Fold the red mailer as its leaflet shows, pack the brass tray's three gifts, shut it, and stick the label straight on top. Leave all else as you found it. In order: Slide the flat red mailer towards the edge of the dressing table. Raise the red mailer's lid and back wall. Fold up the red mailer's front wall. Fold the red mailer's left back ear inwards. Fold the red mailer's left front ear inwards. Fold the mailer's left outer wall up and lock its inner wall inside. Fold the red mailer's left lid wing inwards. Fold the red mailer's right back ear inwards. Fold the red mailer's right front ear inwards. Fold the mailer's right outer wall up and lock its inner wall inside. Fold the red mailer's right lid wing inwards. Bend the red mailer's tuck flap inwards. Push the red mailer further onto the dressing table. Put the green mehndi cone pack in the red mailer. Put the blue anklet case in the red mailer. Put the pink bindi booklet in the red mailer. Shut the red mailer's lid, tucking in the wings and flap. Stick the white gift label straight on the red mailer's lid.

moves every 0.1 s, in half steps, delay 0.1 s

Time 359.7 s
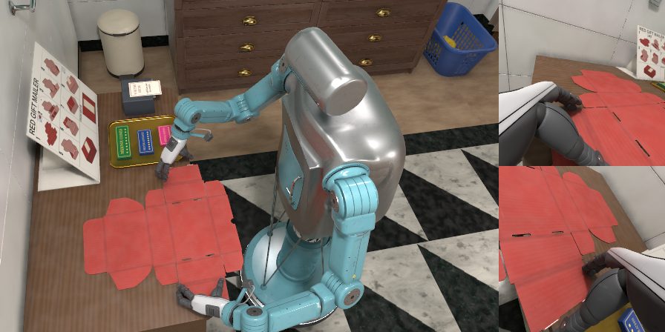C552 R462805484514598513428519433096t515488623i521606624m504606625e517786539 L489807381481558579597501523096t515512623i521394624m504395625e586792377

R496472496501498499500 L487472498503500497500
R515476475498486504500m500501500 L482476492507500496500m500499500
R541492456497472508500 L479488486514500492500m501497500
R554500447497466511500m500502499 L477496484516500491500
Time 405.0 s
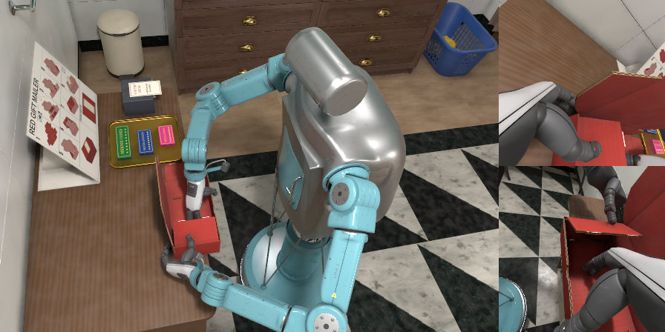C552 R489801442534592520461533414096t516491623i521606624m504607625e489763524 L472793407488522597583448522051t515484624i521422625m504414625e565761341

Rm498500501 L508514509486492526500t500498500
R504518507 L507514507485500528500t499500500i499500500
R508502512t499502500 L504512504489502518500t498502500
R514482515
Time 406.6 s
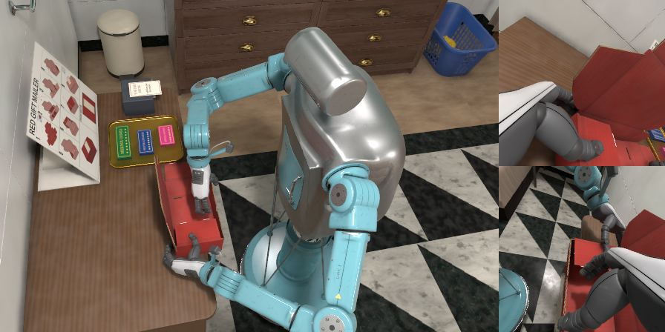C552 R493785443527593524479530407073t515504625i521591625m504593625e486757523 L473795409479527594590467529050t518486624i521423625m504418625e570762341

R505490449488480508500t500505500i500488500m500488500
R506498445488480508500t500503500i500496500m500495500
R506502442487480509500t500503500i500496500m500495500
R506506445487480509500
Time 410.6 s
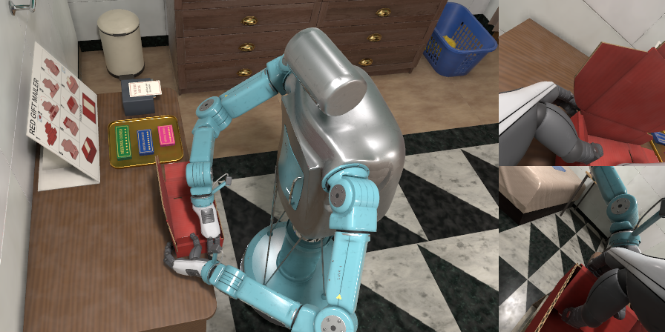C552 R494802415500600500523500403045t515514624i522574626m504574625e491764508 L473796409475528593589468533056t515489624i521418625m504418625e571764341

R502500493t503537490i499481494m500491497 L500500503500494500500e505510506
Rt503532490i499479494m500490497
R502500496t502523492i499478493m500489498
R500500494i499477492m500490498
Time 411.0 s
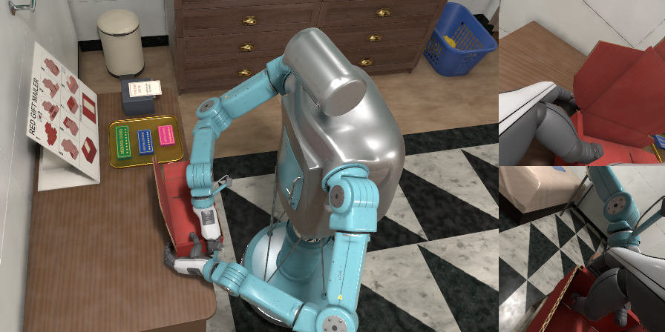C552 R494802414500600500523500403015t516536621i520565623m504567623e491764507 L473796409472528592587468536056t516489624i521418625m504418625e572766343

R502500493t502521492i500477492m500490498
Rt502524490i500477491m501490497
Rt503526489i500477491m501490497 Lt499500500
Rt503526489m501490497
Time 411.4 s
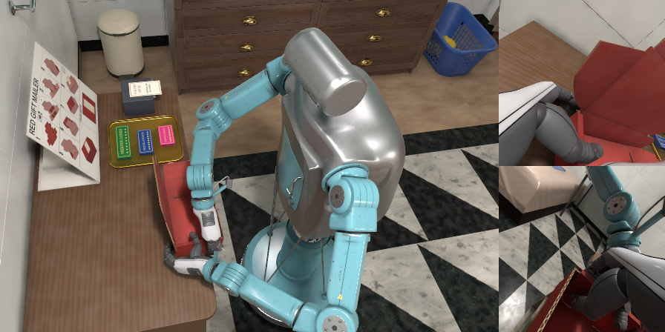C552 R495802413500600500523500403010t515537621i519561624m504562623e492764506 L473796410472528592587468536056t516489624i521418625m504418625e572766343

hold
Rt502523489i497479491m500490496
Rt501523489
R500500500504500502500
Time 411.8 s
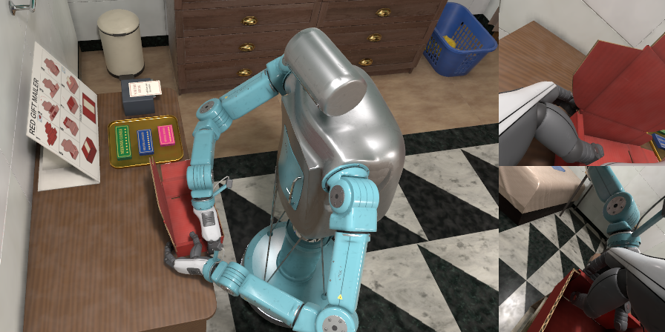C552 R495802413500600500523500403004t516539621i522557624m505559623e492764506 L473796410472528592587468536056t516489624i521418625m504418625e572766343

R500498494511500503500t502524489
R500496492518500505500 Lt498499500
R500496492521500505500e493466460
R502496493522500507500t503527487i500479490m500490496e489454459
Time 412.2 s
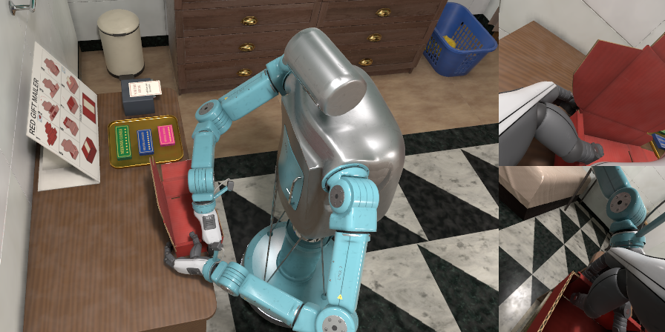C552 R495802412498600510523510403004t515538622i520556624m504558623e491762502 L473796410472528592587468536056t516489624i521418625m504417625e572766343

R503496492522500507500e489448459 Lt498499500
R502496493518500505500e491456464
R500498494
R499500499496500498500t503530486e491486505 Lt497500500
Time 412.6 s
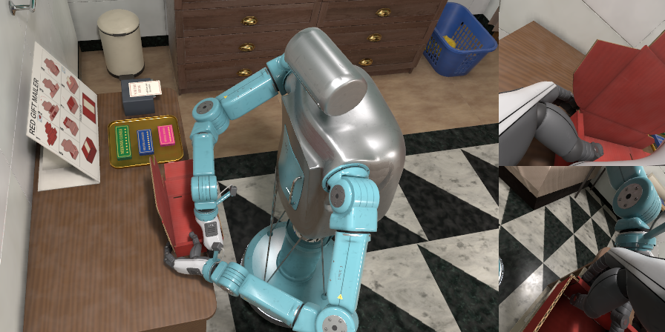C552 R495801411494597523523524406004t515537623i518555623m503556623e489752494 L473796409472528592587468536055t516488624i521418625m504417625e572765343

R499500501483500497500e483490529
R498500504476500495500 L500504503
R498500504476500495500 L501510501499500501500
R498500504479500495500 L501514501498500504500t497500500
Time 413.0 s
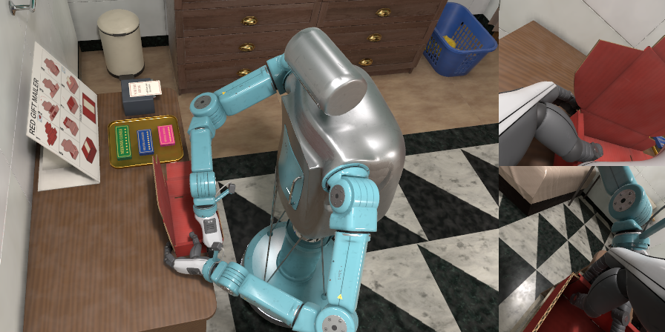C552 R495802411497599511523512403004t515538623i518556624m503556623e487751498 L473796410472528592587468536056t515488625i521418625m504417625e572766343

R499500501482500495500t503528486i502479490m501490495 L501516501498500504500t497500500
R499498501489500497500 L501516501
L501514501499500501500t494498499
hold
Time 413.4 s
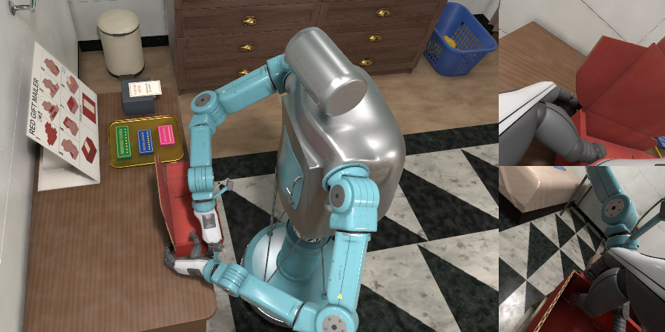C552 R495802411500600501524501403004t515538623i519556624m503557624e487756505 L473797410472528592588470536058t519491625i521418625m504417625e572766343

Lt491496499
Rt502528487m501490494 Lt490496500
Rt500515495i501489496m501495498 L501512501498502504500t489496500
Rt501500500i500499500m500499500 L497512503497506508500t489495500
Rt500499500i500501500m500501500 L496514501t488495499
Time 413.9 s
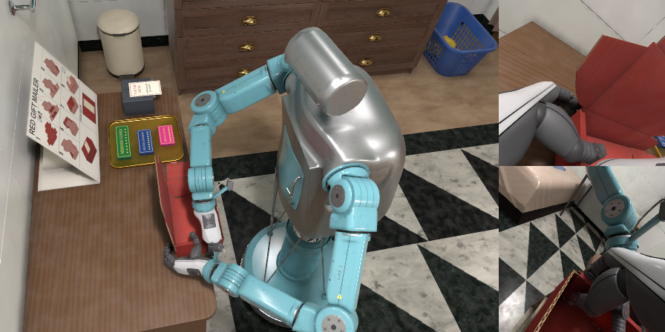C552 R495802411500600501523501403005t515537623i519557624m504557624e487756505 L473797410473528592589471535058t519491625i521418625m504417625e572766343

Rt500499499i499501499m500502499 Lt488493499
Rt500499499i500502499m500502499 L500516500497500503500t487492499
Rt500499499i500503500m500503500 Lt486491499
Rt500490500i500510501m500509501 Lt486490499
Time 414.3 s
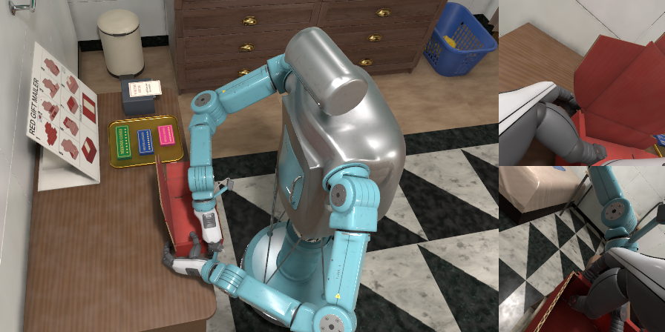C552 R495802411500600500523501403010t515535623i519559624m504559623e487756505 L472797410474529592590472535060t518492624i521418625m504417625e570765342

Rt500485501i501515501m500514501 L501514499t486490499
R499490499t500485501i502513501m500513501 Lt486489498
R499466499t500491501m500509501e489478502
R499438499e483464499 Lt486490498
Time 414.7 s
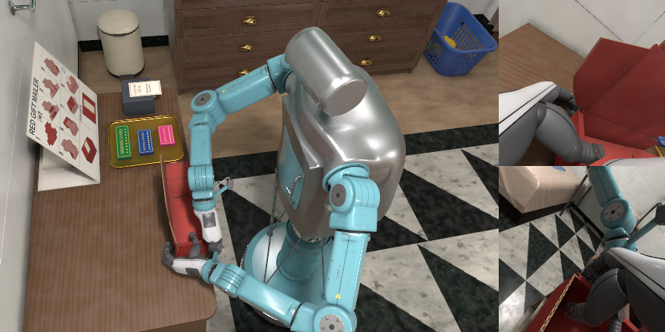C552 R495800411500600501523501403039t515520624i520574625m503574625e487755505 L472797410473529592590472535057t517490624i521418625m504417625e570765342

R497420500i501502500e483458499
R487430518499500501500e482466519 Lt486491499
R465464554497502503500m501500500
R450492579496502501500
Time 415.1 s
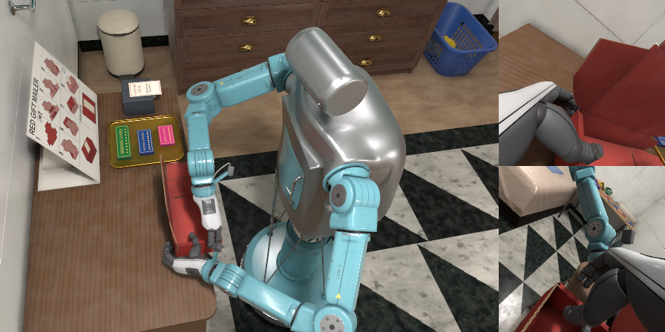C552 R493786414498600500523500403044t515517624i521576625m504576625e483747506 L472797410473529592590472535056t516489624i521418625m504417625e570765342

R446506586496502501500
R449524577497502503500 L501516499
R455550569500502503500 L500512500500502500500
R462570557500502503500 L500510500503500497500
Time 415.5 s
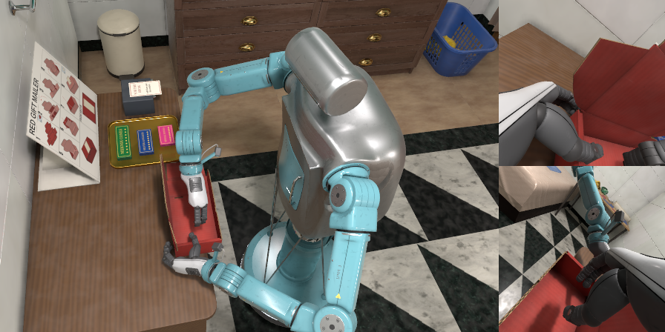C552 R483788431496600497522497402044t515517624i521577625m504576625e482749524 L472797410474529592590472535056t515489625i521418625m504417625e571765342

R472582543 L499506499503500497500t487491498
R483576526 L500506497501500499500
R493554510500500500500 Lt491492498
R496536501 Lt493493498
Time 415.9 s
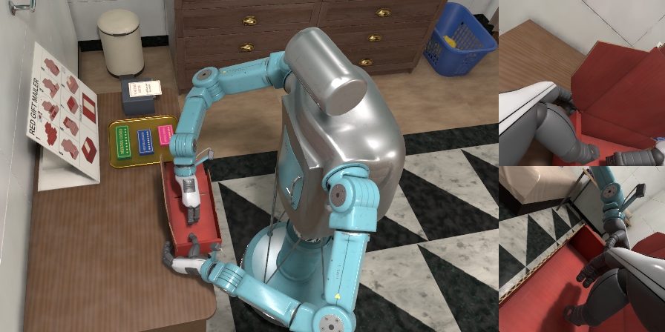C552 R478804439496600496521497402044t515517624i521577625m504576625e486756534 L472796410474528592588468534054t510487624i521418625m504417625e570764342

R499530499 Lt494494498
R500524500 Lt495494499
Lt496496499
R499522501 Lt496497500
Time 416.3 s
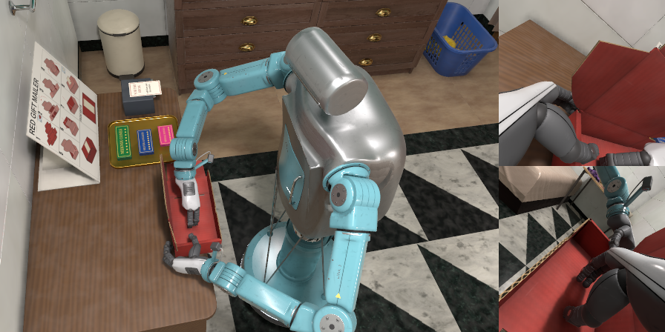C552 R477807439495600496521497402045t515517624i521577625m504576625e487758533 L472796410474528592589469534052t511485624i521418625m504417625e570764342

Rt500500501 L499508499t497497500
Lt497498500
hold
L497498494t497503500i500495500m500496500
Rt499501501 L495480488t497504500
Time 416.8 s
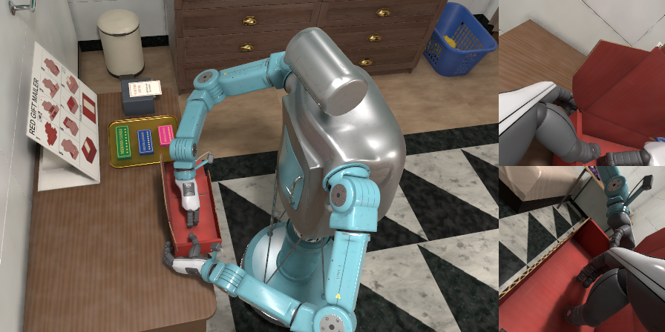C552 R477807439495600497521498402045t516517624i521576625m504576625e487758533 L472797410474528592589469534054t513486624i521418625m504417625e570764342

L496474487500506500500t498504500i500497500
L496484487504512499500t502504500e484466482
L494500479506514500500t504503500
L492504477506518500500t504502500
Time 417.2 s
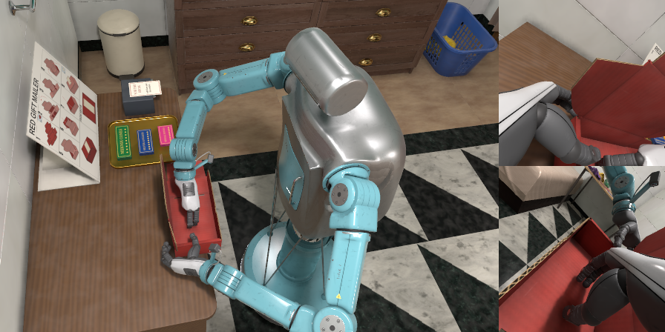C552 R477807439495600498521499402044t516517625i521577625m504576625e487757533 L472793408478528594590468530062t511491624i521414625m504413625e568759339

L492504474508524500500
L492504474513528499500e485532522
Rt498501500e504506507 L493504471514530501500e474526524
L493500469513530502500
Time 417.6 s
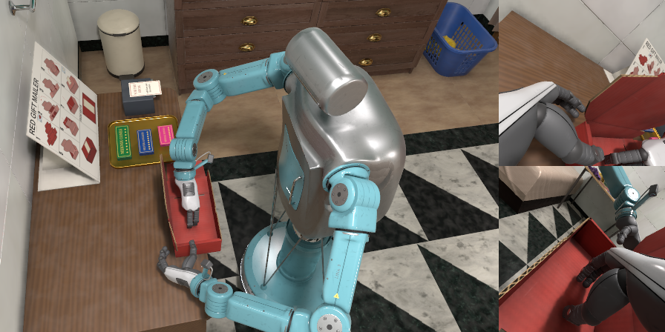C552 R477807439495600498520499402044t516517625i521577625m504576625e487757533 L471794402494522597593466513064t515493624i521414625m504413625e566763342

L493494466510528507500
L494486462507526513500
L494476459505524520500
L497466462503520524500
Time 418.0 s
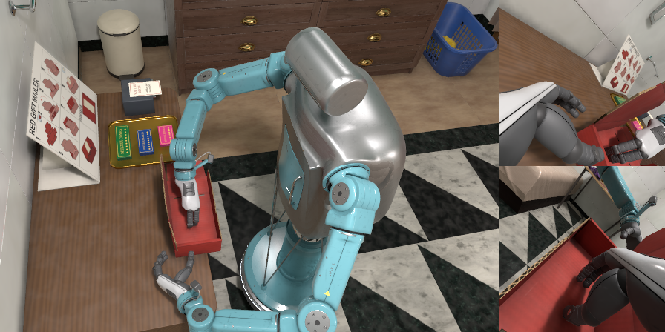C552 R477807439495600498521499402045t515517624i521577625m504576625e486757533 L471792395514514598595471491064t515493624i521414625m504413625e559766346

L502452479500512527500
L510444499499504528500
L526462514498500518500
L542486521
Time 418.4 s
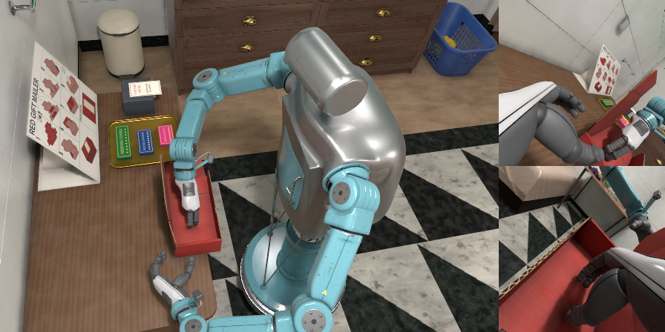C552 R477807439495600498521499402045t515517624i521577625m504576625e486757533 L472782390520517596598491482064t515493624i521414625m504413625e557765346

L549500526500494500500
Rt498501500 L550502530500486500500e573488476
L547502536500480500500
L542502543499476499500
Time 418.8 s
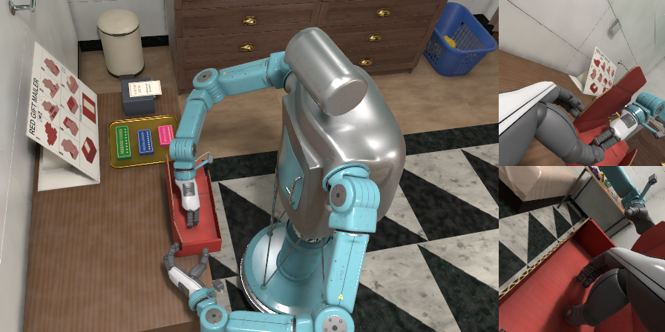C552 R477807439495600498521499402045t515517624i521577625m504576625e486757533 L482780396514519597599494487064t515493624i521413625m504413625e570764342

L532502552500474497500m501501501
Rt497502501 L520500557499474499500
R500522503 L509500563499472499500m500501500
L499500564500474500500i501503500
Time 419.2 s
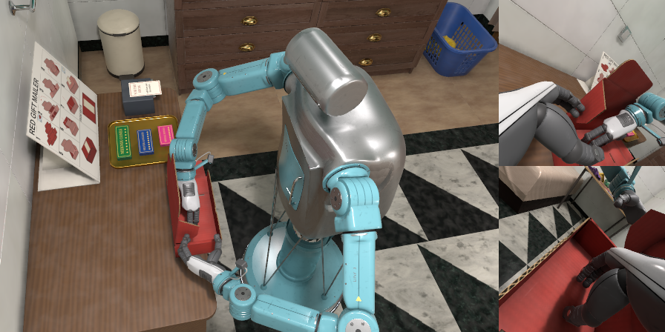C552 R477807439495600498521499402045t515517624i521576625m504576625e486757533 L488780405495520598599493507065t515493624i520411625m504413626e583760338

Rt498502500 L491500555500476500500
Rt498502500 L486498541499480501500i501501500e441450478
L485500531499480501500e449468490
Rt498502500 L491506519499488499500i500500501
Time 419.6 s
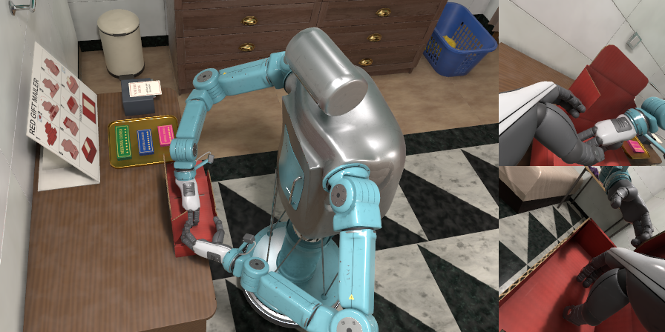C552 R477807439495600498520499402044t515517625i521576625m504576625e486757533 L487779417477520595597494525063t515493624i521415625m504414625e576751334

hold
L502504490501506499500i500499500
L507500478503512500500i500498500
L511502471500516500500
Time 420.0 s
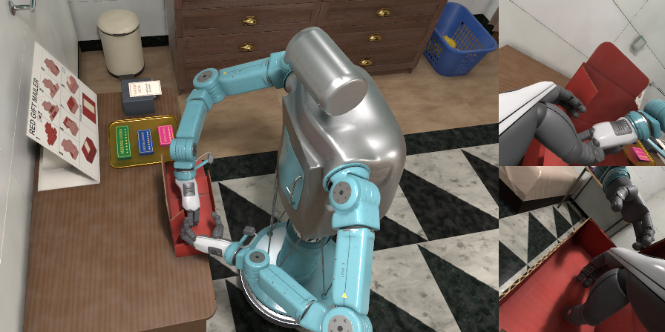C552 R477807439495600498520499402044t515517625i521576625m504576625e487757533 L486780419473521594596493529063t515493624i521416626m504414625e573750334

L511504468499516499500i500497500
L514506457499514499500e561550528
L523504440501514499500
L539502442503512500500i500498499
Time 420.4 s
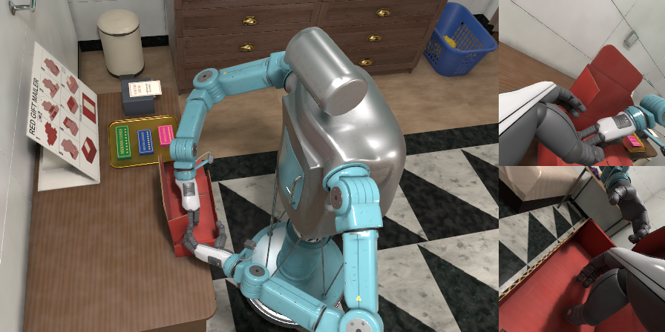C552 R477807439495600498520499402044t515517625i521576625m504576625e487757533 L490780412484521597598493517063t515493624i521414626m504414625e585758338

L556498467501508501500
L553498489i500501500
L528500498500502500500
Rt498502500
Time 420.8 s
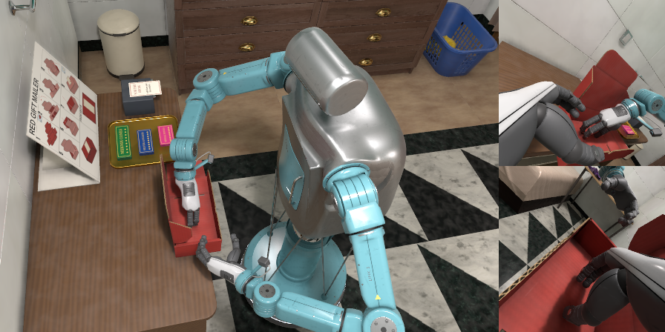C552 R477807439495600498520499402044t515517624i521576625m504576625e487757533 L501780404490521597599493512064t515493624i521413625m504414625e598758340

hold
hold
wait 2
L496502498
hold
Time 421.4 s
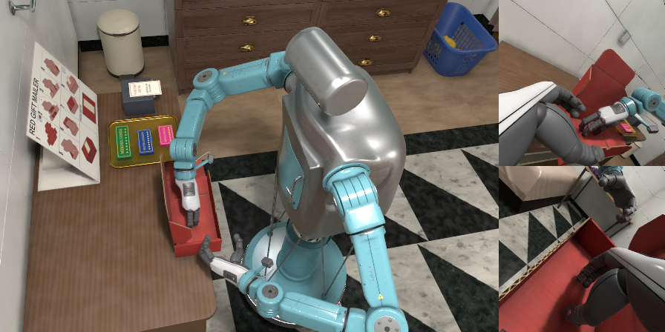C552 R477807439495600498520499402044t515517624i521576625m504576625e487757533 L502780404491520597599493511064t515493624i521414625m504414625e599758340

L496502498
hold
hold
R503496506t498500500i500502500m500503500 L499500514487508504500t500502500i500498500m500498500
R502472514496500498500t498499500i500503500 L500498530474516510500t500508500i500492500m500492500
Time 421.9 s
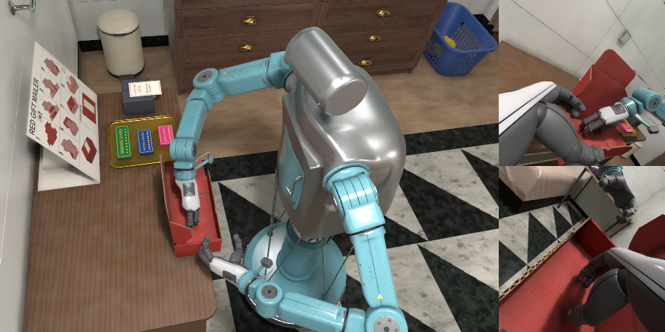C552 R477807439495600498520499402044t515517624i521576625m504576625e487757533 L502780404491520597599493511064t515493624i521414625m504414625e598758340

R494462544493506490500t500497500 L501496537468518513500t500513500i500487500m500487500
R489470579495512483500t501497500 L504496537468518513500t501516499i500485499m500484500
R485480596495514477500t502498500 L501496537468518513500t501512499i500489499m500488500
R482484596497514476500 L499498537468518513500i500494499m500493500
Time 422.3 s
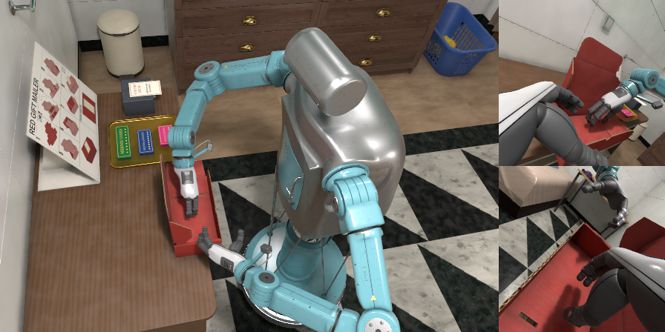C552 R477801448501600496516495401049t514516624i521579625m504579625e488754543 L502780410500540592600502499091t515506624i522400625m504401625e591752335

R482486593497516476500t501499500 L493500537470518512500
R484488586497516476500 L487502536470518512500
R484494574495518474500e528486553 L484502536468520513500
R484500562492522474500 L482504533468518513500
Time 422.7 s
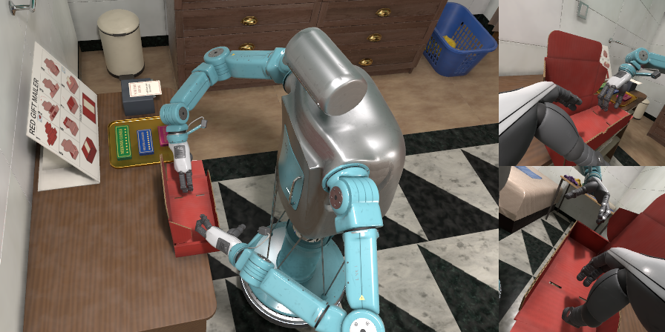C552 R474798468518598491503491400050t515515624i521579625m504579625e494752559 L501781418507560580598509484096t516512623i522394624m504394625e581752335

R484502556491522473500 L479504530468518513500
R485502555491522473500 L481504526468518513500
R484502556491522473500 L479504519468518513500
R485502555491522473500 L477506513468518513500
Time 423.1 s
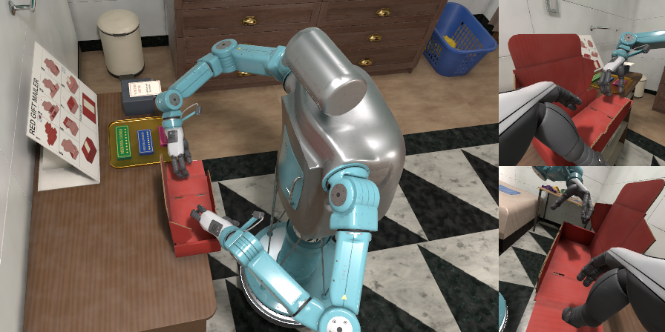C552 R471797481535592481485486402050t515515624i521579625m504579625e500751568 L497782424511578562594513468096t516512623i522394624m504394625e569759339

R483504543491522473500 L474506510468518513500
R479506528491524473500 L471504510468518513500
R475508512491524473500 L471504510468518513500
R474508502491522473500 L471508510468518513500
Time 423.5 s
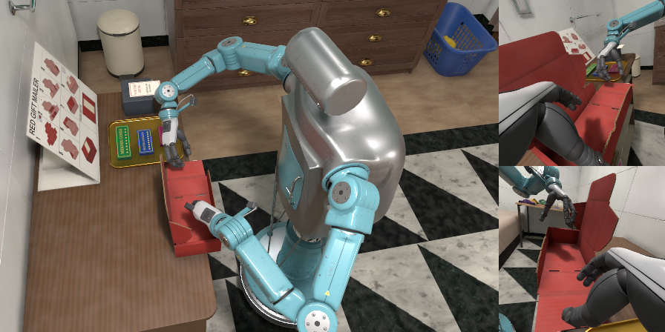C552 R467797489548582468465484408050t515515624i521579625m504579625e505752572 L492784426509591541587512453096t516512623i522394624m504394625e557761343

R475508496491522473500 L471514507468518513500
R476508495491522473500 L474522505470518512500
R475508496491522473500 L477530502470518512500
R475506496491522476500 L482540501471516510500
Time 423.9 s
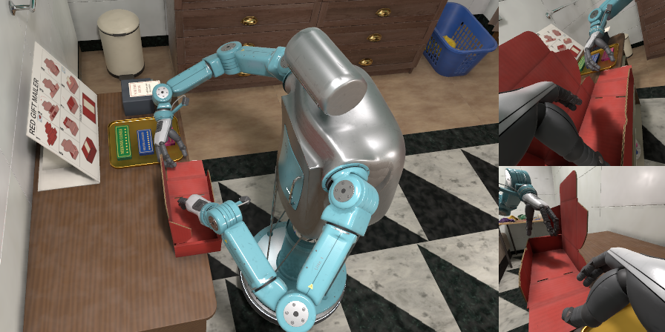C552 R462799489557568454448487416050t515515624i521579625m504579625e504755569 L486787426505598517579507439096t516512623i522394624m504394625e546760348

R476508495491524476500e497508491 L490568501480512508500
R479510492491524473500 L501590501488508505500
R481508485491524473500 L507572502
R484510482491522473500 L503540500
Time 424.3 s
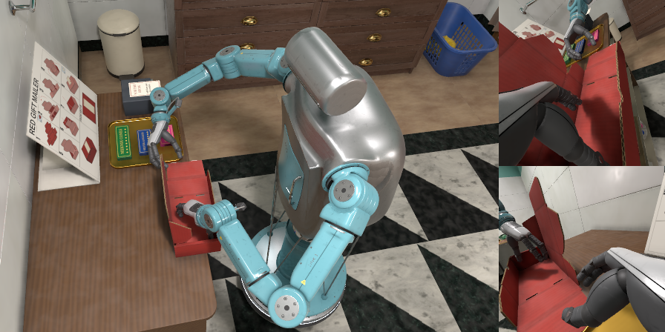C552 R457799487560553440432494427050t515515624i521579625m504579625e504758567 L483801426500600501573501431096t516512623i522394624m504394625e544764352

R482508481491522473500 L500524500
R487510477491522476500 L500522500
R502512455494516484500 L501520501
R518512437497508491500 L501522501
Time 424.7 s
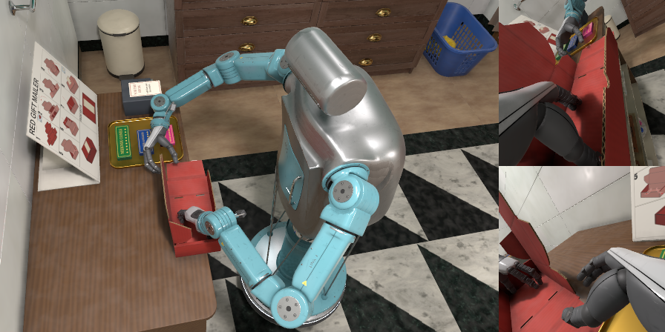C552 R454801482558536427421504439050t515515624i521579625m504579625e504761564 L483807426499600501572501431096t516512623i522394624m504394625e546766353

R516510452 L501522499
hold
Lm501498501
Lm501497501
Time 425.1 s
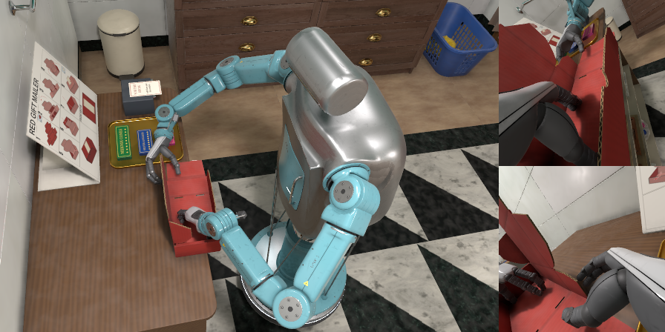C552 R456802473557533425419507442050t515514624i521579625m504579625e505764561 L483808426497600502572503431096t515513623i522394624m504395625e547767353

Lt499498501
Lm501496501
hold
R496502501 Lt499497501
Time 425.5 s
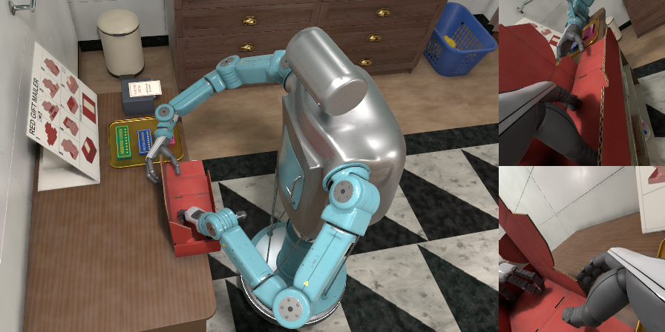C552 R456802473557534425419507442050t515514624i521579625m504579625e505764562 L483808426497600502573504431096t516513623i522394624m504395625e547767353

Lm500495501
hold
Lm500495500
Lm501494500
R513500496500502500500
